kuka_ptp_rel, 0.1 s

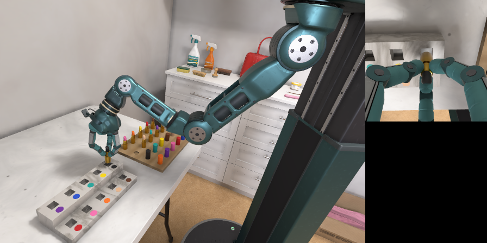R joints 16 30 89 26 -88 143, 571 -94 111, 0 0 -100, -89 -45 0, 10, tips 0 -13 152, 12 7 152, -12 7 153. Torso joints 632. Base. Camera 422 490 551, -15 -88 -46, -99 11 12

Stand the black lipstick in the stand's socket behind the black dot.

PTP_REL {A1 0.01, A2 -0.12, A3 -0.24, A4 0.02, A5 0.32, A6 -0.17}
GRIP(0.0)
